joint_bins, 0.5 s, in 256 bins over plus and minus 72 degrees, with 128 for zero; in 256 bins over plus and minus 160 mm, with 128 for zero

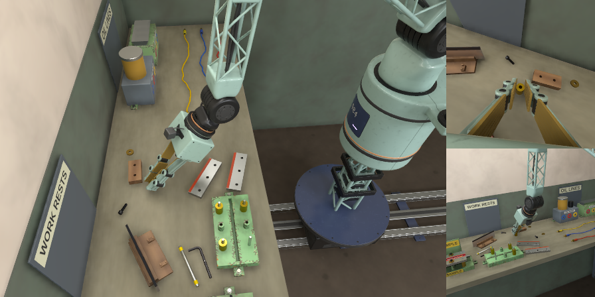R joints -15 52 119 1 -32 0, 876 222 42, 63 16 -76, 24 -97 0, 21. Torso joints 220. Base. Camera 718 784 849, -7 -64 -77, -100 10 0

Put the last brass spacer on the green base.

123 120 134 132 130 128 19 128 128 128 128
